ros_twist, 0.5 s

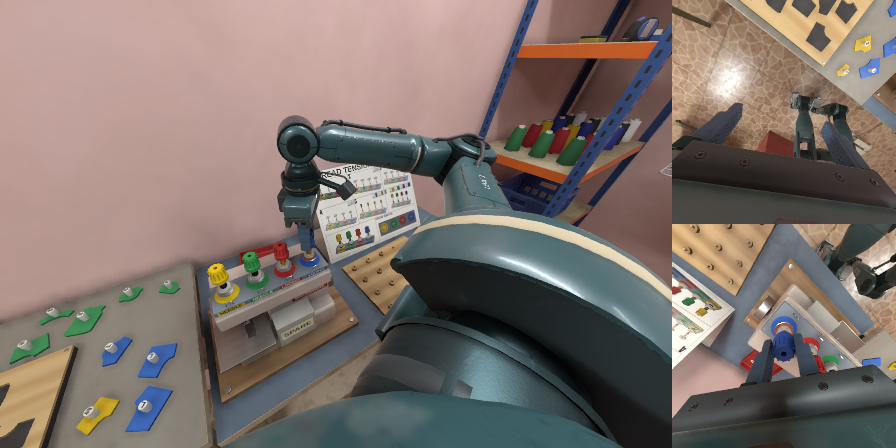R 360 -312 1025, 0 0 -100, -56 83 0, 28. L 323 329 1112, 0 0 -100, 0 -100 0, 110. Base. Head -51 37. Camera 84 -68 1340, 50 -62 -60, -78 -63 0

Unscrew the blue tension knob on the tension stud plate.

right_twist: {linear: {x: 0.001, y: -0.001, z: 0.001}, angular: {x: -0.01, y: -0.01, z: 0.01}}
right_gripper: {position: 0.043}
left_twist: {linear: {x: 0.000, y: 0.000, z: 0.000}, angular: {x: 0.00, y: 0.00, z: 0.00}}
left_gripper: {position: 0.110}
cmd_vel: {linear: {x: 0.000, y: 0.000}, angular: {z: 0.000}}
head: {pan: 0.00, tilt: 0.00}
